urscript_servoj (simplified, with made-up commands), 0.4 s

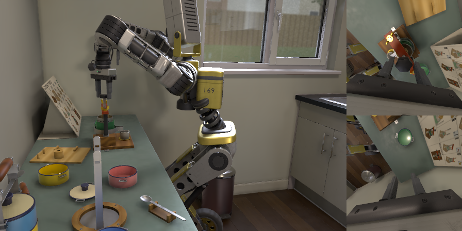R joints 128 39 -103 82 -63 105 -54, 459 -220 343, 0 0 -100, 99 13 0, 36. L joints 131 28 -118 106 -57 76 131, 395 95 223, 0 0 -100, 91 -41 0, 52. Torso joints 240. Base. Camera -85 1312 465, 13 -96 -25, -99 -14 3
right: servoj([2.2279, 0.6819, -1.7950, 1.4239, -1.0970, 1.8381, -0.9491])
right: rq_move(172)
left: servoj([2.2818, 0.4838, -2.0574, 1.8544, -0.9908, 1.3231, 2.2921])
left: rq_move(135)
set_torso([0.240])
set_base([0.000, 0.000, 0.0000])

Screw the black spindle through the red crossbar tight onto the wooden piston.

right: servoj([2.2288, 0.6814, -1.7945, 1.4218, -1.0963, 1.8397, -0.9499])
left: servoj([2.4125, 0.4080, -2.2194, 1.8536, -0.8600, 1.2117, 2.9708])
set_base([0.000, 0.000, -0.0004])
